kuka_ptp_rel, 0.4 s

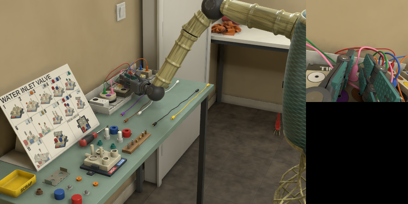R joints 101 11 18 79 14 73 156, 1026 -282 75, 93 -38 0, -38 -93 0, 20. Torso joints 687. Base. Camera -23 1583 906, 39 -82 -41, -90 -43 0

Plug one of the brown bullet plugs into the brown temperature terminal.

PTP_REL {A1 9.24, A2 1.25, A3 -3.07, A4 11.13, A5 3.23, A6 -11.01, A7 -9.29}
SET_torso({t1 -1.3})
